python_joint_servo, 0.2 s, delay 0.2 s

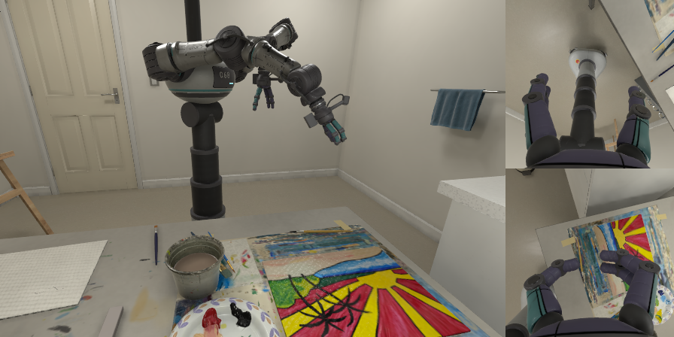R joints 103 -18 -25 45 53 -34 36, 549 -99 254, 53 15 -84, 53 -83 18, 20, tips 0 -16 84, 8 15 84, -8 15 84. L joints 121 10 68 105 117 69 -6, 276 -4 320, 0 0 -100, 0 -100 0, 83, tips 0 50 96, 8 -49 97, -8 -49 97. Torso joints 405. Camera 693 -696 388, -52 79 -33, 83 55 1
right.servo_j([1.806, -0.310, -0.437, 0.790, 0.920, -0.588, 0.625])
right.gripper.move(0.020)
right.move_thumb(0.000, -0.016, 0.084)
right.move_index(0.008, 0.015, 0.084)
right.move_middle(-0.008, 0.015, 0.084)
left.servo_j([2.112, 0.176, 1.187, 1.839, 2.045, 1.199, -0.104])
left.gripper.move(0.083)
left.move_thumb(0.000, 0.050, 0.096)
left.move_index(0.008, -0.049, 0.097)
left.move_middle(-0.008, -0.049, 0.097)
torso.move(0.405)

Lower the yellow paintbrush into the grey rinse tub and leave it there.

right.servo_j([1.808, -0.311, -0.441, 0.787, 0.919, -0.594, 0.630])
right.move_index(0.008, 0.016, 0.085)
right.move_middle(-0.008, 0.016, 0.085)
left.servo_j([2.115, 0.177, 1.190, 1.841, 2.048, 1.202, -0.102])
torso.move(0.362)
